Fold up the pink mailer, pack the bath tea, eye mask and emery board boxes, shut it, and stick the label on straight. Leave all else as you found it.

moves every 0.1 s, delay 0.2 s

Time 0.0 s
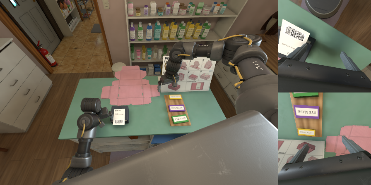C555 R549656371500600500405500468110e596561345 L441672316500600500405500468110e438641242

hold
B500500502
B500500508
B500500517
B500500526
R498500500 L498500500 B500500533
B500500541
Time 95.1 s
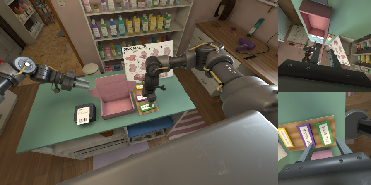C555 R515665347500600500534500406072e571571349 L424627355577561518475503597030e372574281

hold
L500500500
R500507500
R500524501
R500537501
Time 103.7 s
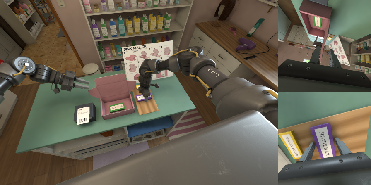C555 R510680368500600500525500403054e557577349 L424627355577561518475503597030e372574281

hold
R500497499500500500494
R500478499
R500458499
R498448496e510465508
R495451490
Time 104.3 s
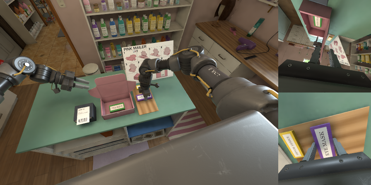C555 R510671368499600501525501403053e560572350 L424627355577561518475503597030e372574281

R484467478499499500500
R473485468499498500500
R461498469
R454502477
R449503482
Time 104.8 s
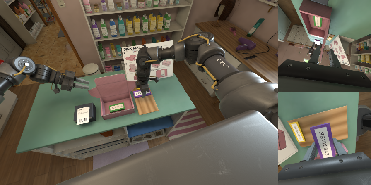C555 R499658357499600500527500404053e555564352 L424627356577561518475503597030e372574281

R448503484
R448503485
R449502486e448502484
R449502486e448500481
R453502487
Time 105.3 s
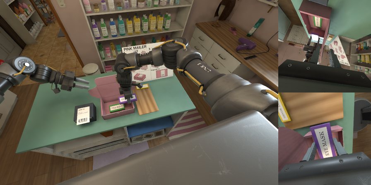C555 R472659349500600499527500404053e528567346 L424627355577561518475503597030e372574281

R470501492
R488499497
hold
hold
hold
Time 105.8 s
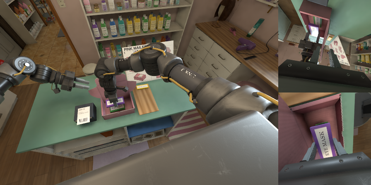C555 R459660345500600500527500404053e515568340 L424627356577561518475503597030e372574281

R500500500
R499509500
R500524500
R501532500
R501530500
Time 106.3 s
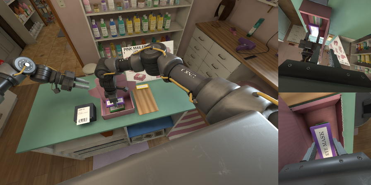C555 R459662345499600500527500404053e515570339 L424627356577561518475503597030e372574281

R500524500
R500519499
R500513499501500500519
hold
hold
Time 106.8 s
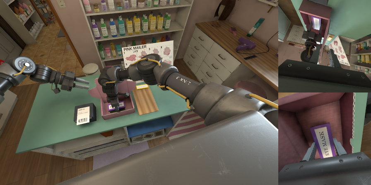C555 R459676345500600500527500404053e512578335 L424627355577561518475503597030e372574281

hold
R501487501
R501466501
R510455503
R525459506e530472523
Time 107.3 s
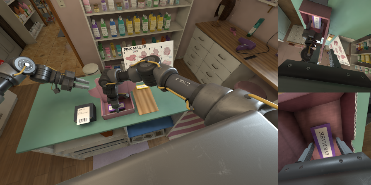C555 R459673345499600501527501404072e514575337 L424627355577561518475503597030e372574281

R541472510e541479524
R550485513e548485522
R555494514e550486519
R556497514e550485516
R554497513
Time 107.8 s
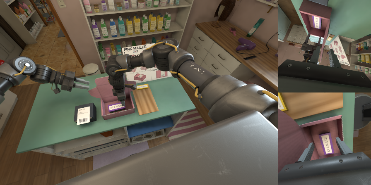C555 R480658351499600501527501404072e535564348 L424627355577561518475503597030e372574281

R554497513
R553496518499500500495
R550496523499501499500
R544495531500502499486
R535494540500502500500e523488500
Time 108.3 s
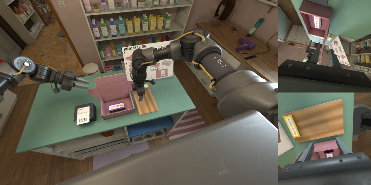C555 R507655360499600500526500403067e561559352 L424626356577561518475503597030e372574281

R520493547500502500500e504490501
R504493551500503500500e485493501
R487498549
R473503546
R471516535501501499500
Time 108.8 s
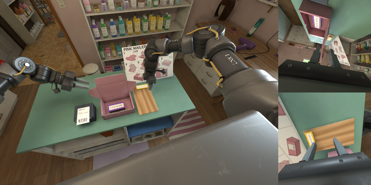C555 R516653381499600500522500403056e560556353 L424627356577561518475503597030e372574281

R480535520
R490537509
R497522502
hold
R500501499
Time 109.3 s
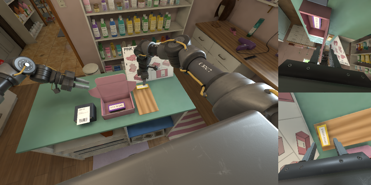C555 R507665394500600500521500402056e539568348 L424627355577561518475503597030e372574281

hold
hold
R499519501
R500536501499500500500
R500539500
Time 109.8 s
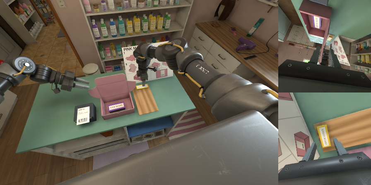C555 R507668394500600500521500402056e537570348 L424627356577561518475503597030e372574281

R499527501
R498515500
hold
hold
R501500501501500500478
